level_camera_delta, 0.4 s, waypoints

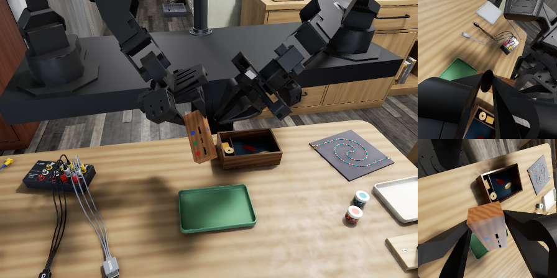R -27 355 478, 47 88 10, 88 -48 2, 43. L 31 302 415, -70 69 -17, -42 -21 88, 15. Camera 507, 1 65 76, 100 -1 0

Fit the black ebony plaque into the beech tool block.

R518489503485480486490 L471499504501493511490
